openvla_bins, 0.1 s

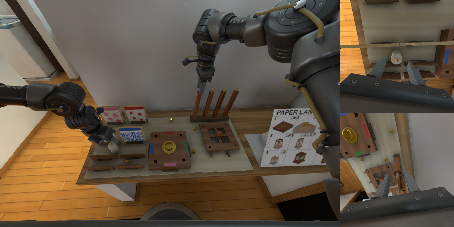R 153 -127 641, 1 67 74, -5 -74 67, 40. L -292 130 602, 3 56 83, 98 15 -15, 57. Base. Head 0 48. Camera 657, -1 -67 -74

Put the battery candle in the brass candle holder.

128 128 128 128 128 128 92 128 134 134 128 128 128 132 128 128 128 128 128
